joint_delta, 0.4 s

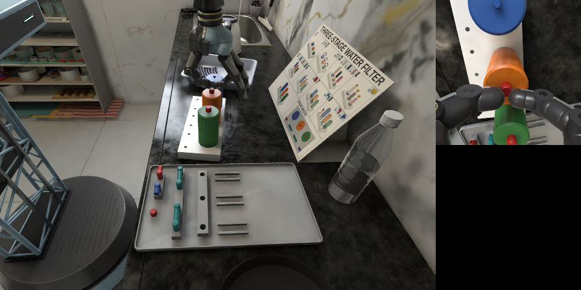R joints -23 41 -28 113 35 32 -11, 677 2 157, 4 -1 -100, 95 -31 5, 4, tips 0 -17 157, 30 97 175, 0 10 159, -30 97 175. Torso joints 626. Base. Camera 618 -618 516, 9 72 -69, 99 -10 3

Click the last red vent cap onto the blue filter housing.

R496494495499494507505516t500494500i500524485m500510501r500522486 B500500500
